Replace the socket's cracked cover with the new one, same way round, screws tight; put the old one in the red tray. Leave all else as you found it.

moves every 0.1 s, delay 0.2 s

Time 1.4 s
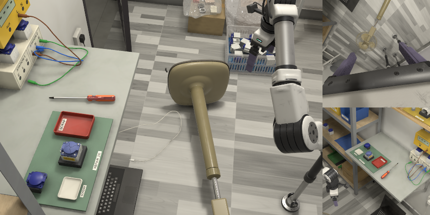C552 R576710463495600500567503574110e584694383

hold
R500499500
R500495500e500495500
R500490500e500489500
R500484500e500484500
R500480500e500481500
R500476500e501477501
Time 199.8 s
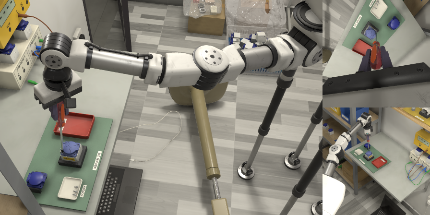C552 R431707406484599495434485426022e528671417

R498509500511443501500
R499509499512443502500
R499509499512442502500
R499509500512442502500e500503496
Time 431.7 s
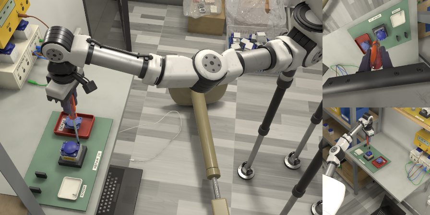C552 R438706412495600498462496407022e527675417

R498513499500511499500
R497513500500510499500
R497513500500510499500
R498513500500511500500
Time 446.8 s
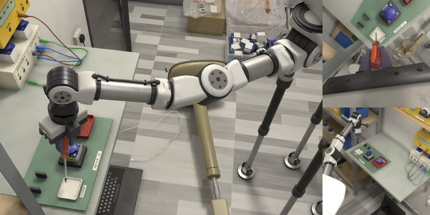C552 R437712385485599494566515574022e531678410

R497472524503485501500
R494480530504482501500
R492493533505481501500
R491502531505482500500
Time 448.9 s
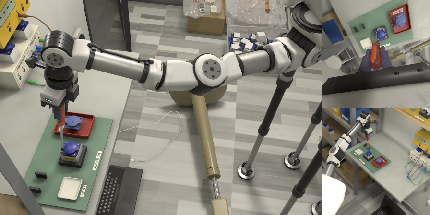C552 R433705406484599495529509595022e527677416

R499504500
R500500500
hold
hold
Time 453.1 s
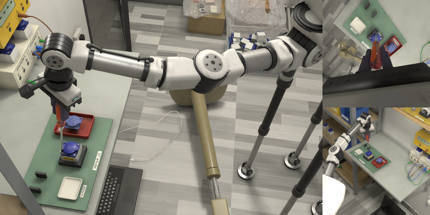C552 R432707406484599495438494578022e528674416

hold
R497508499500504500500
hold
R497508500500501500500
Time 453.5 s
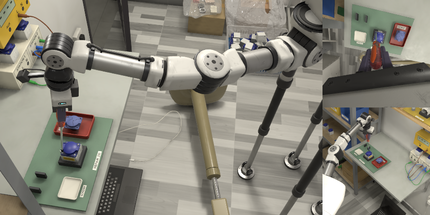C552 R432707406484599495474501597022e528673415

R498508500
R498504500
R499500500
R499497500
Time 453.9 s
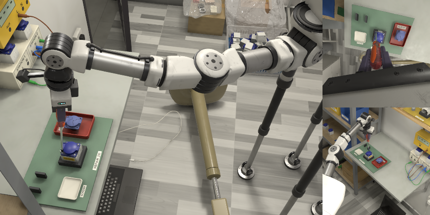C552 R432707406484599495475501597022e528673416

R500495501501497500500
R500495501504478501500
R500497501507458502500
R500500500509446502500
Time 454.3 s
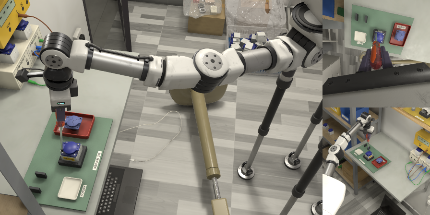C552 R432706406485599495474501596022e528672416

R500500501509444502500
R500500501509444502500e498498501
R499500501510444502500
R499500500510444502500
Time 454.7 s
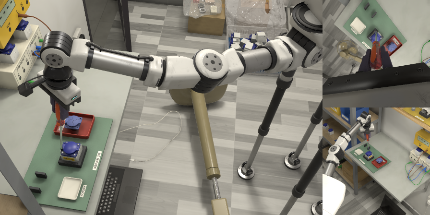C552 R432705406484599495419490558022e528673416

R499500500510444502500
R500500500510444501500
R500500499510443501500
R499500499509443502500e500498501
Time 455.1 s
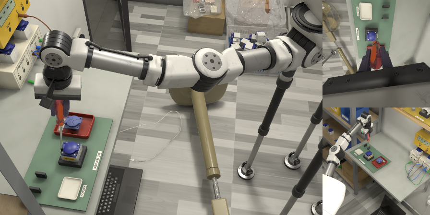C552 R432705406484599495406484471022e527673417

R499499499509444502500
R500499499510444502500
R501500500510444502500
R500501499510444502500
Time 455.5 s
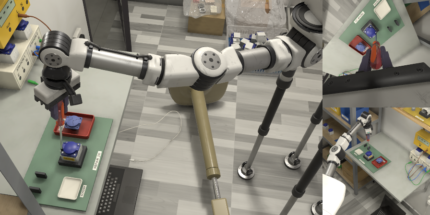C552 R431705406484599495448487416022e527673418

R500500499510444502500
R501499499510443502500e499499499
R501499499509443501500
R501499499510444502500
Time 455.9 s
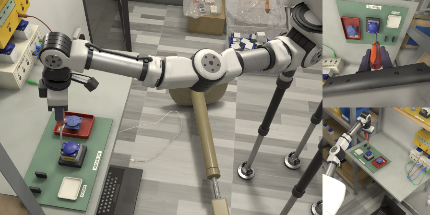C552 R431705406484599496525500403022e527674418

R501500500510444502500
R501500499510444502500
R501500500510444502500e500500497
R501500500510444502500
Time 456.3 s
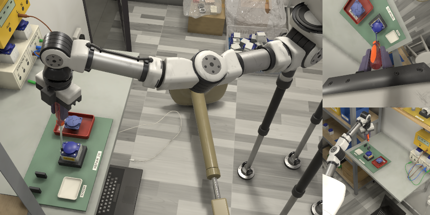C552 R432705405484599495587512452022e527675417

R502500500509447501500
R501501501506466501500
R500500501502486501500
hold
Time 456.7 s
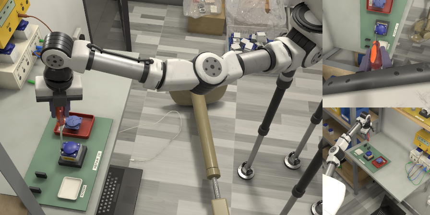C552 R432705405484599495592516535022e528676416

hold
R500500499
R500500498
hold
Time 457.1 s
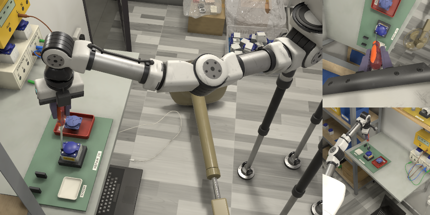C552 R432705405484599495590517540022e528676416

R500501500
R499504500
R499506500
R499507500
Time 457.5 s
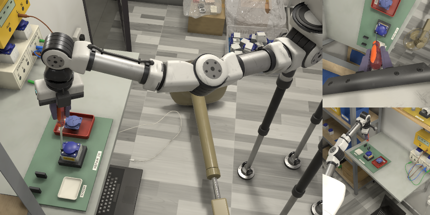C552 R432706405484599495590517540022e528676415

R498509499500503499500
R498510499497522498500
R498510500493543498500
R498510500491554497500e502500499
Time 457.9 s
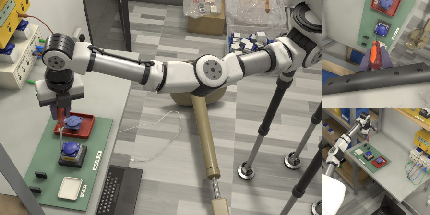C552 R432706405483598495590517539022e528677416

R497510500491556497500
R498509500490557497500
R498510501490557497500
R498510500490557497500
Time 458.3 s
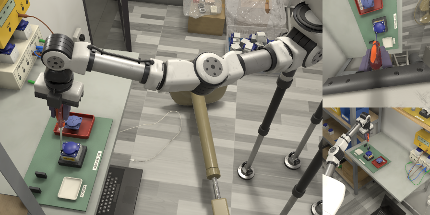C552 R432706405483598495592514463022e528675416

R498510500491557497500
R498510500490557496500
R499510501490557496500e501498501
R499510501490557497500
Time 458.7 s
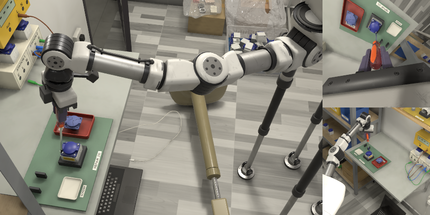C552 R432706405483598495536502407022e527675416

R500510499491557496500
R502504501491557496500
R502505501490557496500
R502505501490557496500
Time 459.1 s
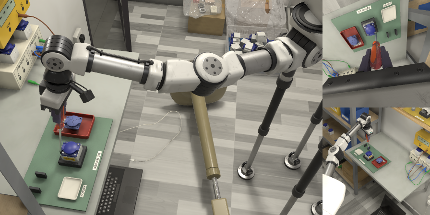C552 R431708405483598495458488410022e528675415

R502505500490556496500
R502505499490556496500e499497501
R501504499490557496500e499496503
R501504499490557496500e499497503
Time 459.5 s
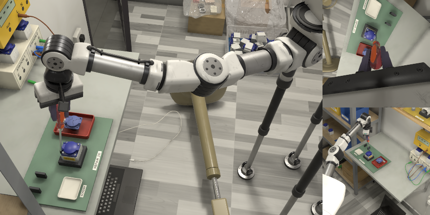C552 R431708406482598495407482469022e528675415

R501504499490557496500
R501504499490557496500
R501504499490556497500
R501505500490556497500
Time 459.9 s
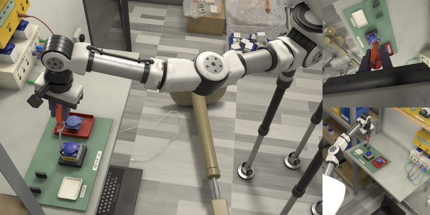C552 R431708405483598495414487549022e528674415

R501504499491553497500
R500504500494535497500
hold
R501504500499503499500
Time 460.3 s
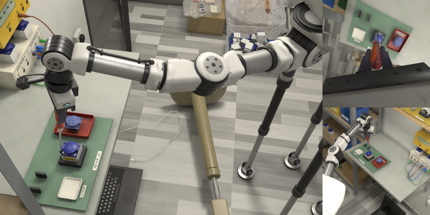C552 R432708405483598495463498593022e528674415

hold
hold
R500504499
hold
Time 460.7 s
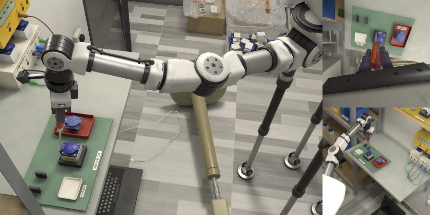C552 R432708405483598495476501597022e529675414

R501500500
R503494500
R503491501
R502492501501496499500
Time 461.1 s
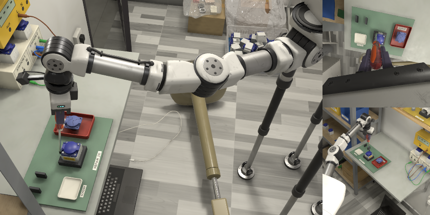C552 R431708405483598495476501597022e529674414

R501495501504478500500e500493503
R500498500507457501500
R500499501509446502500
R499500501510444502500
